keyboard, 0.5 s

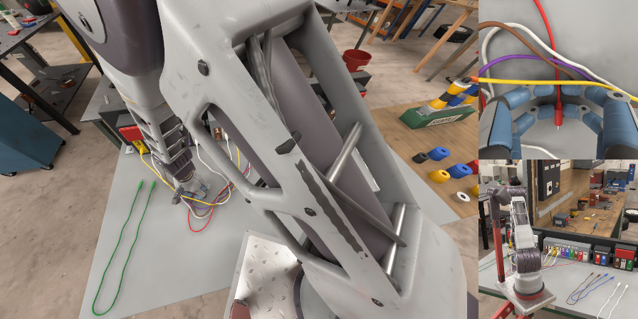R -173 596 253, 1 100 1, -97 1 22, 8, tips 19 -12 131, 18 12 131, -18 12 132, -18 -12 131. Base. Head 16 55. Camera 594, 0 82 57, 100 0 0

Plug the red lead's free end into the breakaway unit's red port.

> x8 thumb 0 6 0 index 0 -6 0 middle 0 5 -1 ring 0 -4 -1
